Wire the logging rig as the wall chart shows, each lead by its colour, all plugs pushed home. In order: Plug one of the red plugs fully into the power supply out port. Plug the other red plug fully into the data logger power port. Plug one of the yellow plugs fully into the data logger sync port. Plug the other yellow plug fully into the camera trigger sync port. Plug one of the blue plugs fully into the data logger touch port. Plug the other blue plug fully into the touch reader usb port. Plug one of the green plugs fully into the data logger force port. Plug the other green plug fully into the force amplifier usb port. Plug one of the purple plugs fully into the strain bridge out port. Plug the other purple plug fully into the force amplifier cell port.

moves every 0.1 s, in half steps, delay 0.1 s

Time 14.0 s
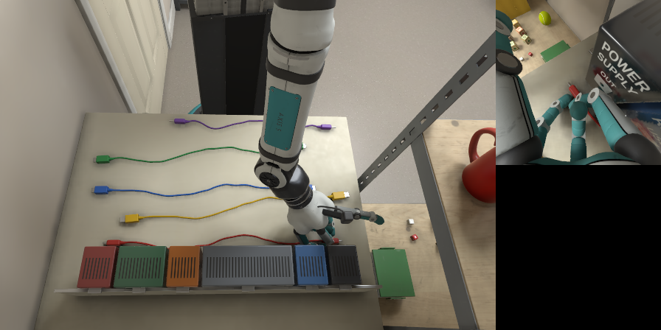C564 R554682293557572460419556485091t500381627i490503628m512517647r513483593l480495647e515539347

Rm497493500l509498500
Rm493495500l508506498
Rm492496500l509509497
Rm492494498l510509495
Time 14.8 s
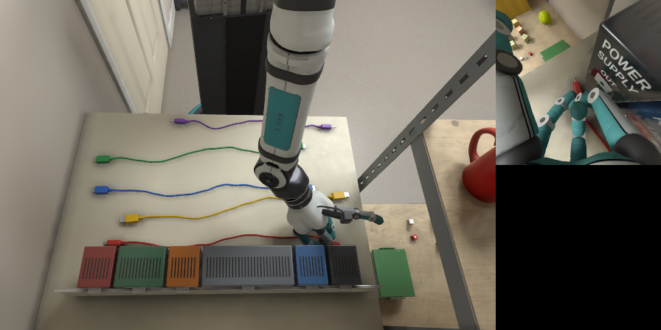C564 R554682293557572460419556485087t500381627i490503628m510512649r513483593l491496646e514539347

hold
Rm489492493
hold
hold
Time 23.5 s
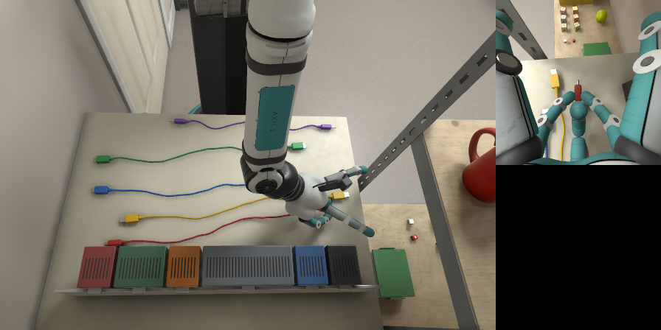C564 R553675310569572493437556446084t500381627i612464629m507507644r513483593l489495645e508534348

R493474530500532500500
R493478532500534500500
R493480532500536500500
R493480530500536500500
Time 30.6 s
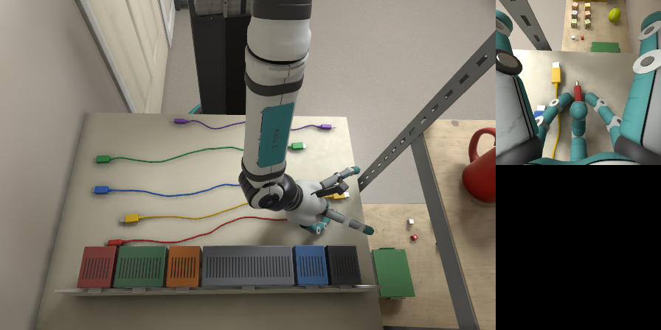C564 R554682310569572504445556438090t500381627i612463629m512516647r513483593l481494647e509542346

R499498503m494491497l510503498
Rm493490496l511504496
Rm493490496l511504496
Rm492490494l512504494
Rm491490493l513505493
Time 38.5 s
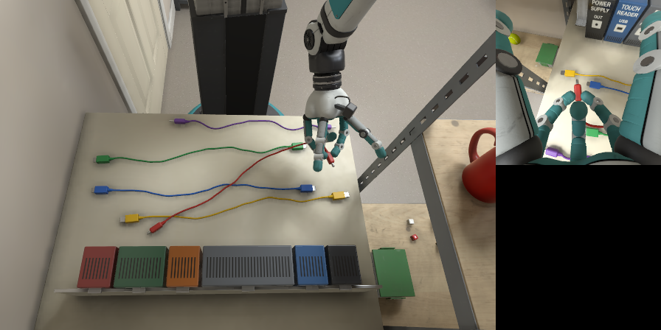C564 R553661339516572432430556543085t500381627i612463629m509508645r513483593l489494645e551516369

R497518451500514500500
R496518426500518500500
R496512409500520500500
R495508403500520500500
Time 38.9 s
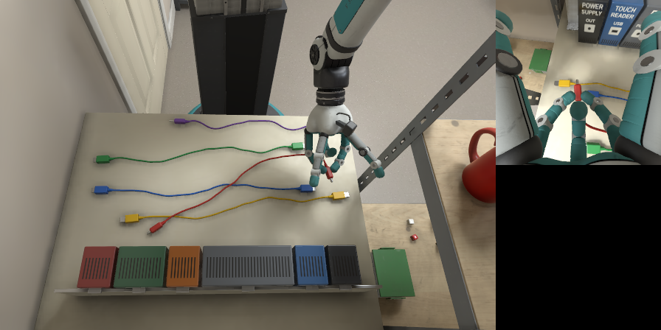C564 R552665328509572431434556550085t500381627i612463629m509508645r513483593l489494645e549518367

R496508407500518500500
R498512415500514500500
R499514429500510500500
R497514444
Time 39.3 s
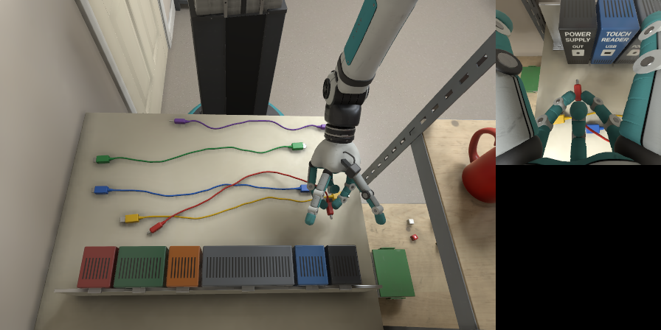C564 R552668308500572431441556558085t500381627i612463629m509508645r513483593l489494645e545522363

R499510465
R498506480
R498502492
hold
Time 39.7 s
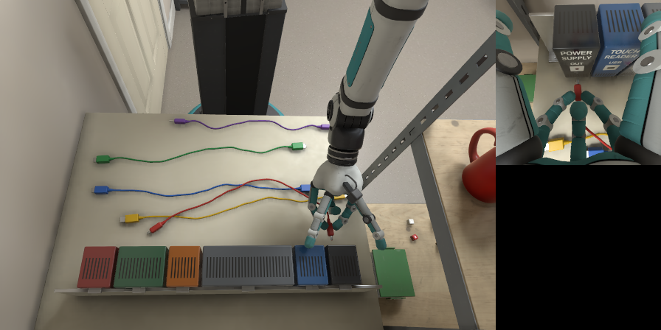C564 R552671299498572431442556560085t500381627i612463629m509508645r513483593l489494645e543525360

hold
hold
hold
hold
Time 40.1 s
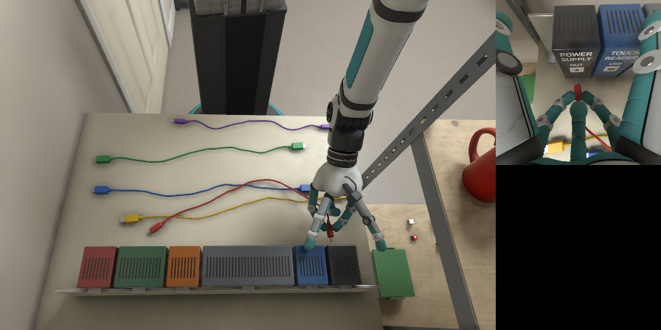C564 R552671298498572431442556560085t500381627i612463629m509508645r513483593l489494645e543526360

hold
R498498492
R499498484
R498498482
R499498484
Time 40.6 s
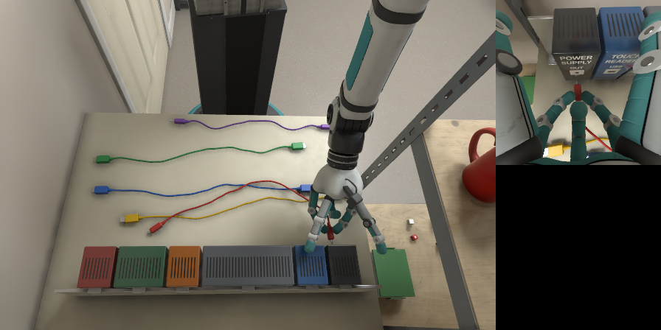C564 R552671296498572431442556560085t500381627i612463629m509508645r513483593l489494645e543526359

R498498486
R498496488
R497496490
R497496490
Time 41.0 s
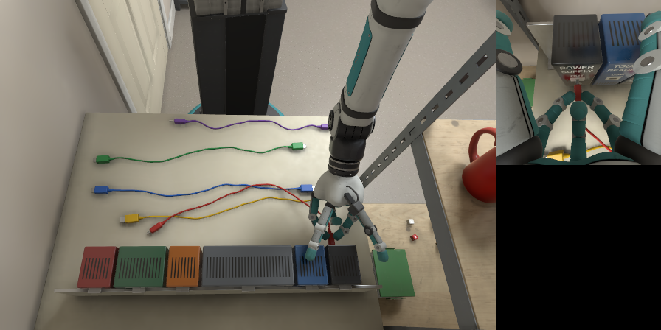C564 R552671293498572431442556560085t500381627i612463629m508508645r513483593l489495645e542527359

R499496490
R498496488
hold
hold
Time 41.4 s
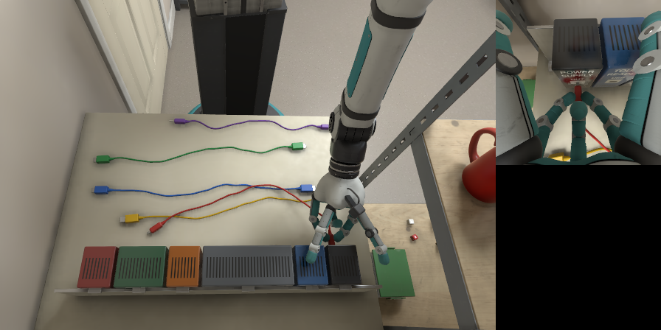C564 R552671292498572431442556560085t500381627i612463629m507510645r513483593l488497645e541527358

hold
R500498500
R499498504
R499498504
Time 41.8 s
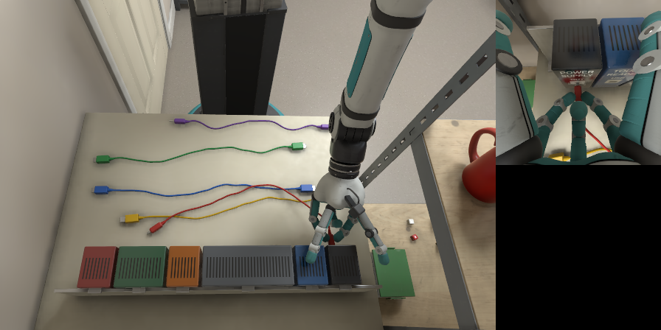C564 R552671292498572431442556560085t500381627i612463629m508509645r513483593l488496645e541527358

hold
hold
Rm504506500l493498500
hold
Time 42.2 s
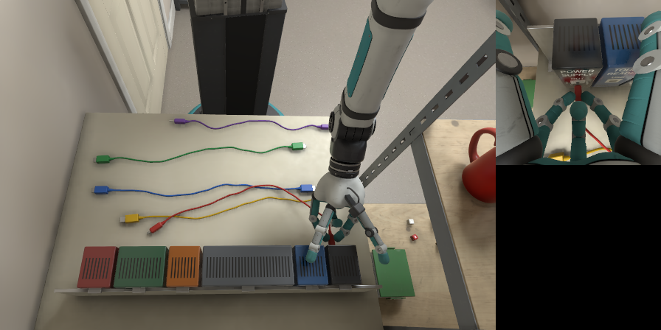C564 R552671292498572431442556560085t500381627i612463629m508509645r513483593l488496645e542527358

Rm504506500l493498500
R497498503
Rm499500501l501500501
Rl503501501
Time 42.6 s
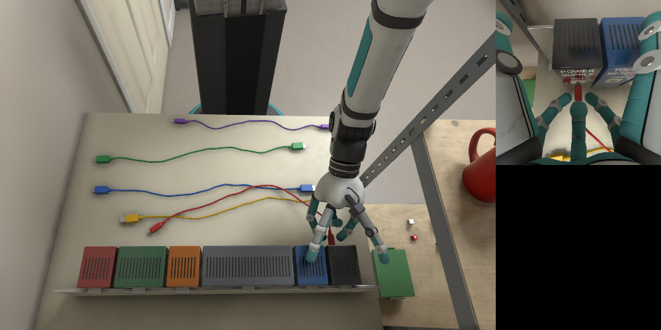C564 R552671292498572431442556560090t500381627i612463629m512515645r513483593l481494645e542527359

Rm498498501
hold
hold
R498500513500496500500m499500500
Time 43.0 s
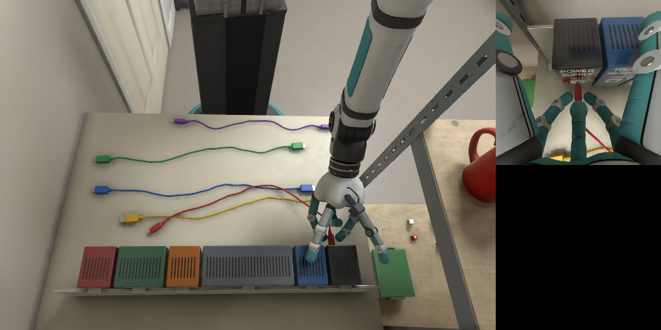C564 R552671292498572431442556560088t500381627i612463629m510513646r513483593l484494646e542527359

R499504523500494500500
R497506524
R497506518499498498500
R497504511
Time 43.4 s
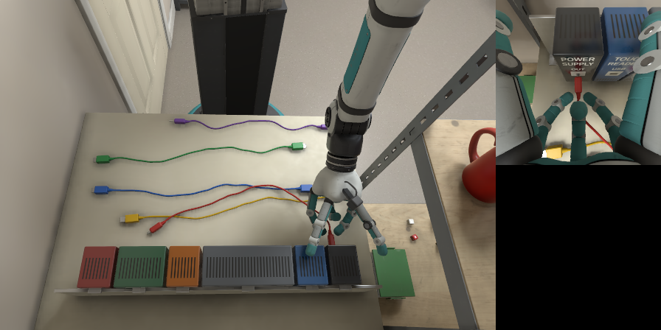C564 R552672296500572431441556558088t500381627i612463629m510514646r513483593l484494646e542527359

hold
R498498501
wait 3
Rm496494500l507503500
hold
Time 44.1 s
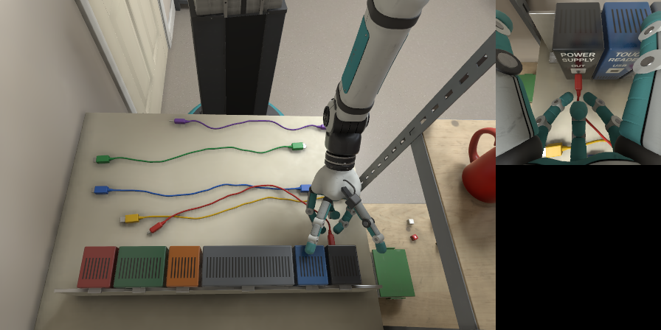C564 R552673297501572431441556558088t500381627i612463629m510514646r513483593l484494646e542527359

Rm495493499l508503499
Rm495493497l508502497
Rm495493496l507502497
Rm492489493l511503494
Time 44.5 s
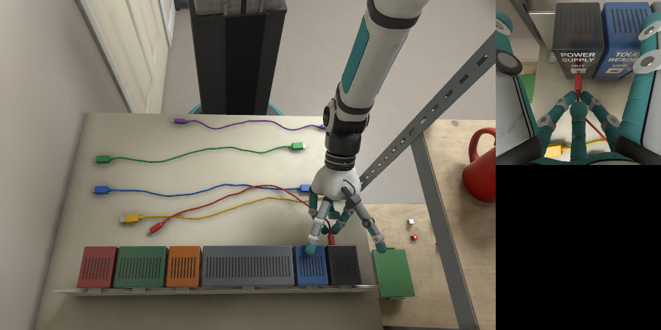C564 R552673297501572431441556558084t500381627i612463629m506508647r513483593l491497647e542527359

Rm491489492l513505492
Rm489489491l514506491
Rm488489490l514507490
Rm487490490l514508490
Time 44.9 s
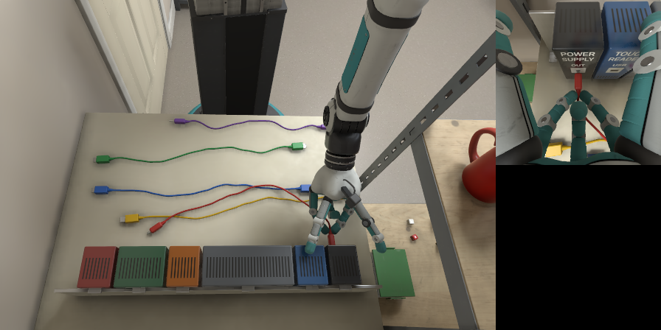C564 R552673297501572431441556558083t500381627i612463629m506506646r513483593l492496646e542527359

Rm486491490l513509490
hold
hold
R497498499
R499496496
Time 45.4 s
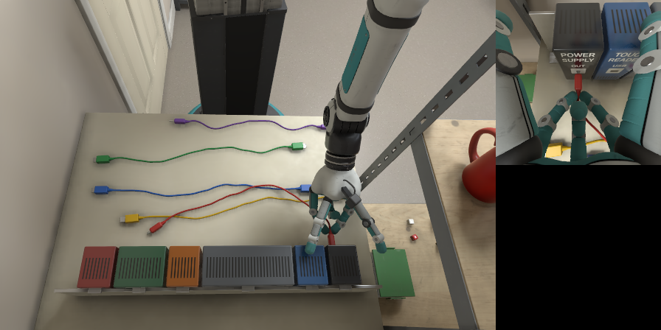C564 R552673297501572431441556558083t500381627i612463629m505508647r513483593l492498646e542527359

R499494490
R499494484
R498494480
R499494475498500501500
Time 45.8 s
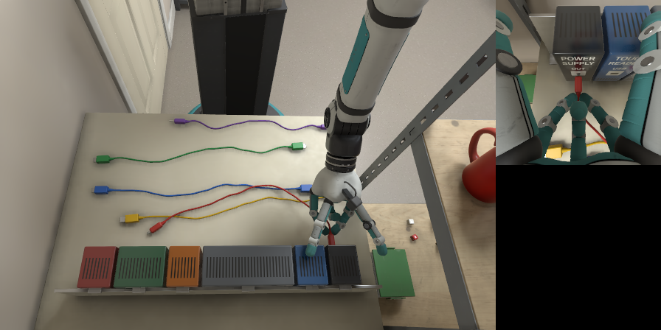C564 R552672296501572431441556558085t500381627i612463629m502511647r513483593l489501647e542527358

R500494475
R500492475m502488496l511494496
R500494479m501481492l516493494
R500496481m500480491l517493493
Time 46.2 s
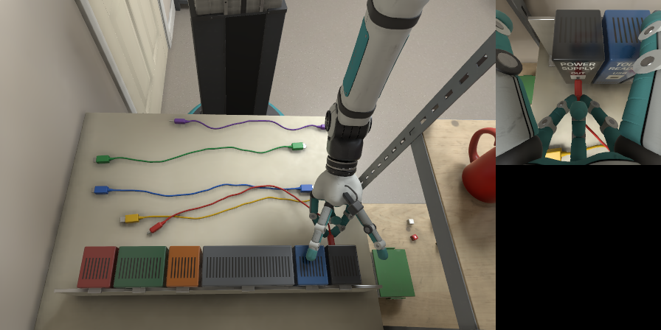C564 R552672294500573432440555558086t500381627i612463629m501514647r513483593l487503647e541527358

R500496487l517493493
R499496498l518494492
Rl518494491
R500494494
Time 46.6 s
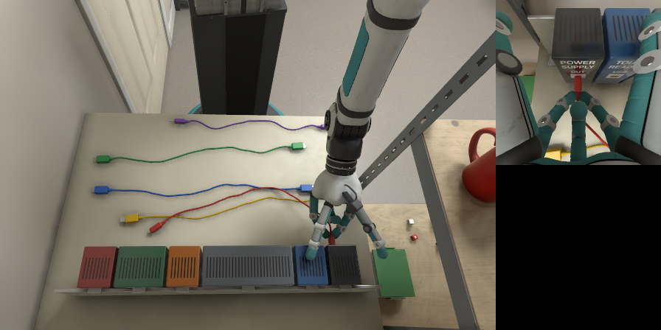C564 R552672295500573431440555558083t500381627i612463629m505507646r513483593l491497647e541527358

hold
hold
Rm503504500l493498501
Rm504506501
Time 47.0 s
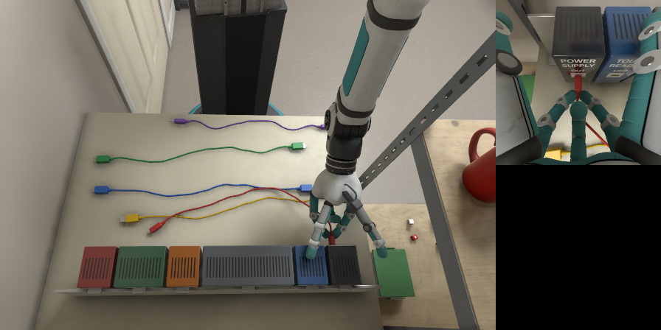C564 R552673295500573431440555558083t500381627i612463629m506506646r513483593l493495646e541527358

Rm505506501l493497501
Rm507504500l493496500
Rm507505500l493497500
Rm504505500l496499500
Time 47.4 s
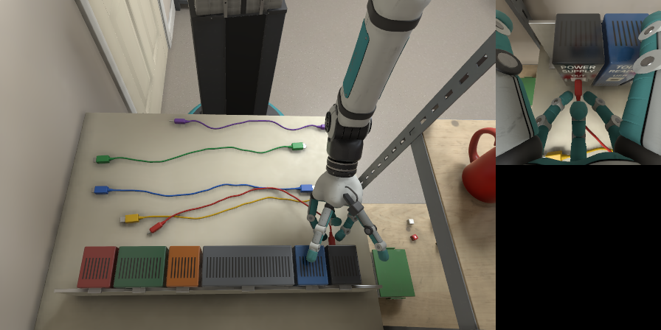C564 R552672293500572431441556558089t500381627i612463629m512513646r513483593l484492647e541527358

Rm500503500l498501500
Rl500502500
Rm498500500
Rl500501500
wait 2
R498490507
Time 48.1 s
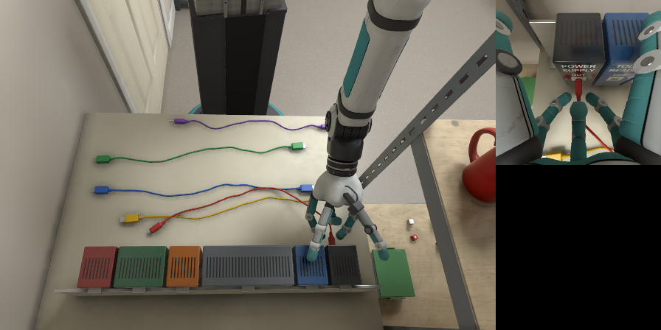C564 R552672294500572430441556558091t500381627i612463629m512516646r513483593l481493647e541527358

R497480516
R487466525500504500500
R473460534500510500500
R450462535500518500500
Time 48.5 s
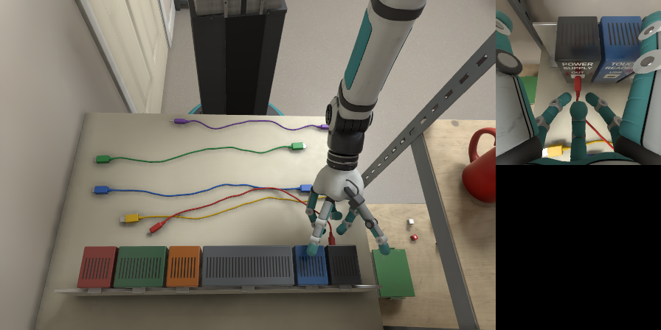C564 R551668296500572430441556558091t500381627i612463629m512516646r513483593l481493647e541523360

R427468534500526500500
R410478526500532500500
R402486522500534500500
R398494515500534500500
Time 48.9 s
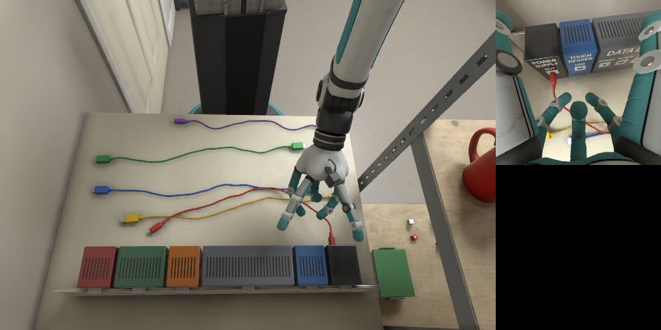C564 R537661303488572432453556568091t500381627i612463629m512516646r513483593l481493647e537516362

R396500510500532500500
R393504506500530500500
R393504506501530502500
R393504506501530502500
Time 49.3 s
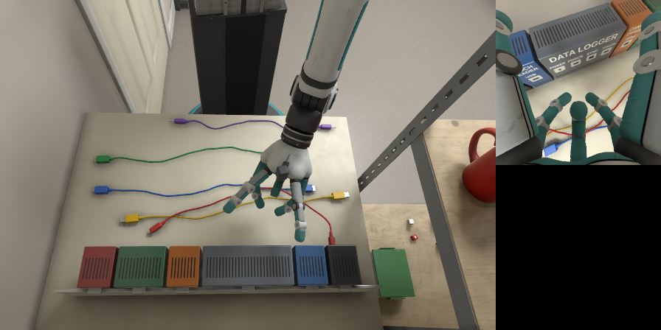C564 R514661306472572437470556577091t500381627i612463629m512516646r513483593l481493647e527515358

R395504506500530500500
R395506506500530500500
R397508505499530503500
R403512505499528503500
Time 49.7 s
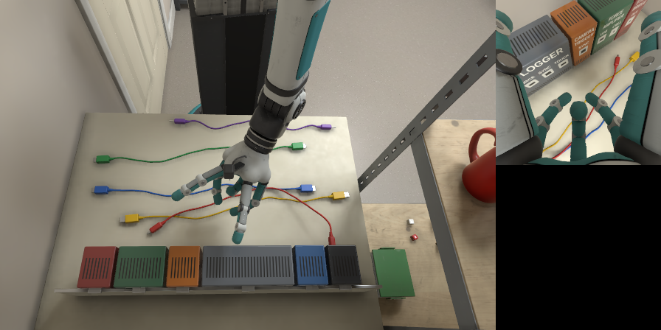C564 R491663307459572445488556582091t500381627i612463629m512516646r513483593l481493647e515516355

R411518505500528500500
R418522507500526500500
R426522504500522500500
R445518505500516500500
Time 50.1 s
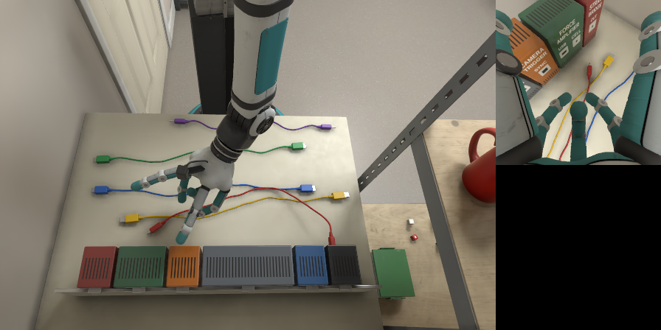C564 R471667308448572454505556583091t500381627i612463629m512516646r513483593l481493647e504521353

R465512503500512500500
R484504503
hold
R501498502
